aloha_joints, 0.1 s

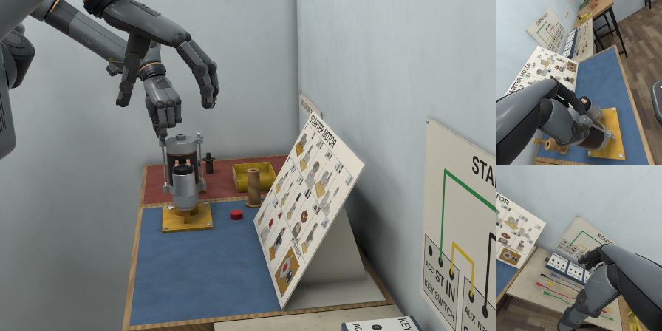R joints 57 79 -17 111 -101 96 -141, 502 -219 1285, 0 0 -100, 100 0 0, 96, tips 17 -13 122, 29 106 123, 6 107 125, -18 107 121. L joints 54 133 -94 117 -22 47 82, 356 420 1064, 1 0 -100, -59 81 0, 7, tips 17 -29 123, 25 -61 124, 6 -44 67, -13 -41 60. Torso joints 734. Base. Camera 675 -1080 1461, -7 95 -31, 100 6 -5
[0.950, 2.319, -1.635, 2.047, -0.385, 0.812, 1.426, 0.07, 0.017, -0.029, 0.123, 0.025, -0.061, 0.124, 0.006, -0.044, 0.067, -0.013, -0.041, 0.060, 0.993, 1.382, -0.292, 1.933, -1.771, 1.681, -2.455, 1.00, 0.017, -0.013, 0.122, 0.029, 0.106, 0.123, 0.006, 0.107, 0.125, -0.018, 0.107, 0.121, 0.734, 0.000, 0.000, 0.000]

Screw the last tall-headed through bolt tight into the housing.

[0.916, 2.447, -1.668, 2.214, -0.354, 0.503, 1.690, 0.08, 0.017, -0.030, 0.123, 0.025, -0.063, 0.124, 0.006, -0.044, 0.070, -0.013, -0.041, 0.062, 0.992, 1.381, -0.292, 1.934, -1.773, 1.679, -2.455, 1.00, 0.017, -0.013, 0.122, 0.029, 0.106, 0.124, 0.006, 0.107, 0.125, -0.018, 0.107, 0.121, 0.735, 0.000, 0.000, 0.000]
